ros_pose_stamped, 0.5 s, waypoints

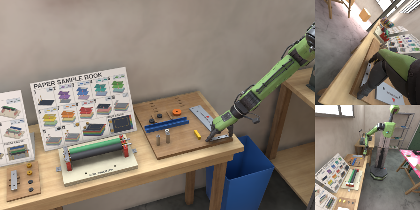R 269 -409 27, 1 -21 -98, 100 -1 2, 70, tips 14 -11 123, 16 104 124, 6 43 74, -10 40 66. Base. Camera 885 630 1052, -25 -77 -58, -95 31 -1
pose: {position: {x: 0.2687, y: -0.4089, z: 0.0272}, orientation: {x: 0.708, y: 0.698, z: -0.068, w: 0.079}}
gripper: {position: 0.0698}
thumb: {thumb_x: 0.0139, thumb_y: -0.0111, thumb_z: 0.1232}
index: {index_x: 0.0156, index_y: 0.1044, index_z: 0.1242}
middle: {middle_x: 0.0062, middle_y: 0.0431, middle_z: 0.0740}
ring: {ring_x: -0.0098, ring_y: 0.0405, ring_z: 0.0656}
base: {forward: 0.0000, left: 0.0000, turn_left: 0.000}

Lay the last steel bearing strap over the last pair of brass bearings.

pose: {position: {x: 0.2689, y: -0.4100, z: 0.0261}, orientation: {x: 0.708, y: 0.699, z: -0.068, w: 0.078}}
gripper: {position: 0.0553}
thumb: {thumb_x: 0.0152, thumb_y: -0.0018, thumb_z: 0.1242}
index: {index_x: 0.0150, index_y: 0.0964, index_z: 0.1252}
middle: {middle_x: 0.0062, middle_y: 0.0432, middle_z: 0.0734}
ring: {ring_x: -0.0098, ring_y: 0.0405, ring_z: 0.0657}
base: {forward: 0.0003, left: 0.0000, turn_left: -0.001}
